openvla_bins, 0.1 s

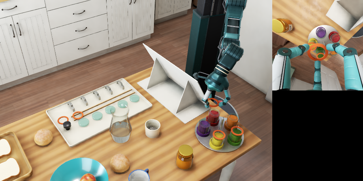R 341 50 1354, 0 76 65, 78 -41 47, 53, tips 0 -34 152, 30 18 152, -30 17 152. Base. Camera 1155, 0 -76 -65

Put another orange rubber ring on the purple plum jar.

128 128 128 128 128 128 65 128 128 128 128 128 128 127 128 128 128 128 128
